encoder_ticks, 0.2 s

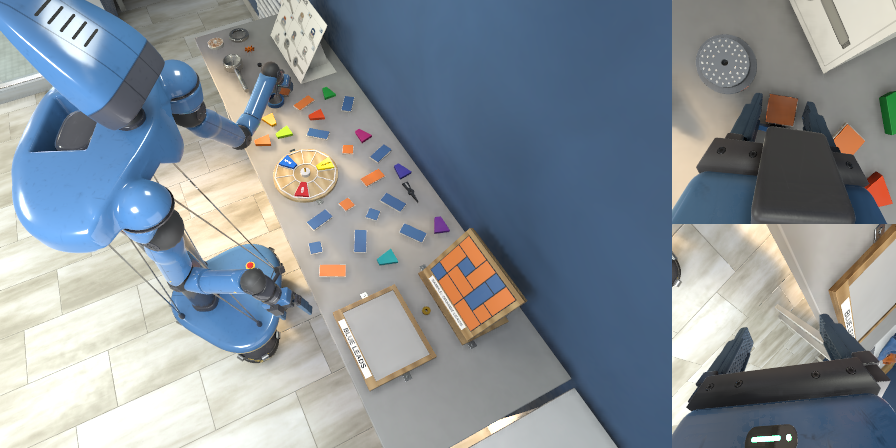R joints 18 -18 141 0 -93 76, 387 -312 863, 48 -15 -87, 88 -2 48, 94. L joints 65 25 88 -7 -79 11, 312 784 859, 12 54 -83, 97 -23 0, 59. Torso joints 607. Base. Camera 532 -764 2178, 0 51 -86, 100 -3 -2
2248,1846,3651,2049,987,2910,94,2792,2328,3049,1973,1146,2168,59,607,0,0,2048

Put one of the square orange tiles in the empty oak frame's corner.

2248,1845,3650,2049,988,2910,94,2794,2323,3030,1975,1172,2170,59,607,0,0,2048
